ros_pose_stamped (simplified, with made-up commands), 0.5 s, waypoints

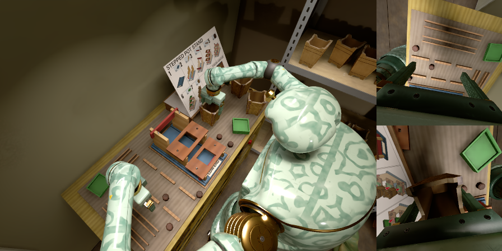R 474 -212 947, -1 0 -100, -100 1 1, 90. L 425 332 1005, 0 0 -100, 100 0 0, 110. Base. Camera 148 371 1739, 37 -44 -82, -79 -61 -3
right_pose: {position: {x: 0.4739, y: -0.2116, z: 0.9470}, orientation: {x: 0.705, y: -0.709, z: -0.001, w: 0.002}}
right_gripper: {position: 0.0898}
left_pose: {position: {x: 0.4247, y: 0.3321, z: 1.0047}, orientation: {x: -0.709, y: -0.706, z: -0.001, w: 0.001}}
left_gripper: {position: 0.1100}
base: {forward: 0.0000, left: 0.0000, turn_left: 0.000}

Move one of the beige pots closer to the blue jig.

right_pose: {position: {x: 0.4776, y: -0.1836, z: 0.9290}, orientation: {x: 0.708, y: -0.707, z: -0.001, w: 0.000}}
right_gripper: {position: 0.0799}
left_pose: {position: {x: 0.4244, y: 0.3327, z: 1.0050}, orientation: {x: -0.709, y: -0.705, z: -0.001, w: -0.001}}
base: {forward: -0.0001, left: -0.0001, turn_left: 0.000}
